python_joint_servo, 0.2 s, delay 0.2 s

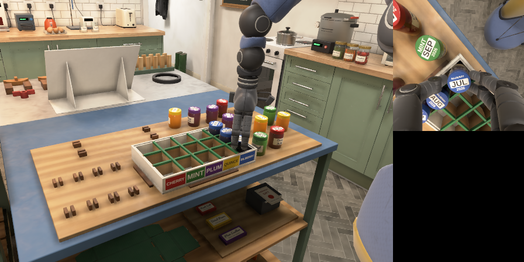R joints 27 125 -71 133 -42 0 28, 235 -688 90, 1 0 -100, 23 97 0, 44, tips 0 -35 176, 15 32 178, -15 32 178. Torso joints 711. Base. Camera 424 172 525, -5 -90 -43, -100 3 5
arm.servo_j([0.476, 2.189, -1.232, 2.324, -0.733, 0.007, 0.486])
arm.gripper.move(0.044)
arm.move_thumb(0.000, -0.035, 0.176)
arm.move_index(0.015, 0.032, 0.178)
arm.move_middle(-0.015, 0.032, 0.178)
torso.move(0.711)
base.move(0.000, 0.000, 0.000)

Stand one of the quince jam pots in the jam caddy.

arm.servo_j([0.473, 2.218, -1.176, 2.301, -0.765, 0.074, 0.485])
arm.gripper.move(0.064)
arm.move_thumb(0.000, -0.043, 0.176)
arm.move_index(0.015, 0.042, 0.178)
arm.move_middle(-0.015, 0.043, 0.178)
